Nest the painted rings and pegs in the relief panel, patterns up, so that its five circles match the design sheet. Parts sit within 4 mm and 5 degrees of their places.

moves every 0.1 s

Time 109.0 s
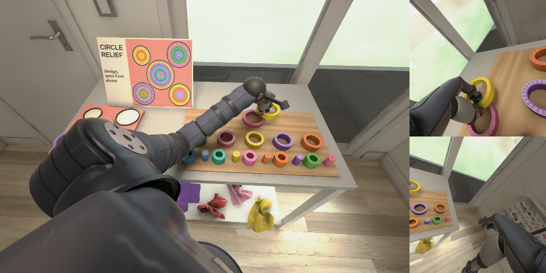C552 R603569286500600500576500565096t515488623i521606624m504606625r487607622l472604602e623551206 L560637387506600507436509424007t515464624i524444626m506441625r490457556l478458551e476619328 E549552

L445499500499491500500
L445500499500491501500
L446500497500491501500
L446499496500490500500
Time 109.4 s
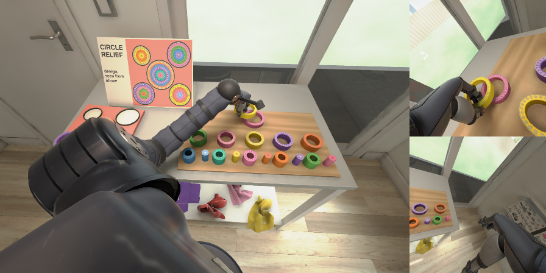C552 R603569286500600500576500565096t515488623i521606624m504606625r487607622l472604602e623551206 L537637386505600507447509416007t515464624i524444626m506441625r490457556l478458551e458622324 E549552

L446499495500489500500
L446499493500489500500
L446499492500489500500
L447499491500489500500
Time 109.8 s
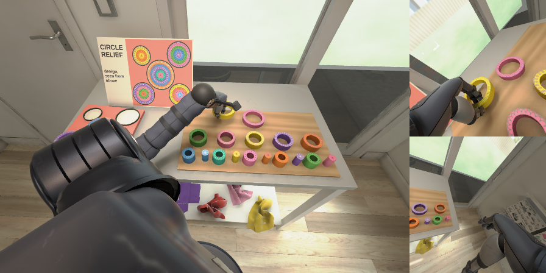C552 R603569286500600500576500565096t515488623i521606624m504606625r487607622l472604602e623551206 L514636384505599509461510409007t515464624i524444626m506441625r490457556l478458551e441623315 E549552

L447500489499488500500
L447500488499488500500
L448500487500487501500
L449500486500487501500
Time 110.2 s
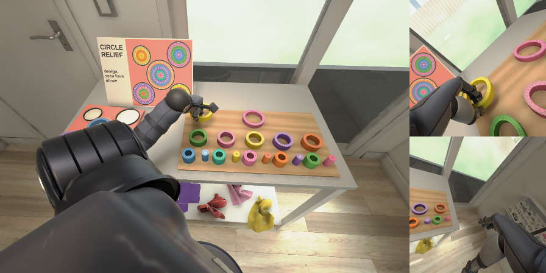C552 R603569286500600500576500565096t515488623i521606624m504606625r487607622l472604602e624551206 L492636379504599509477510403007t515464624i524444626m506441625r490457556l478458551e428622302 E549552

L449501484500486500500
L450502483500486500500
L450502482500485501500
L451502481500485501500
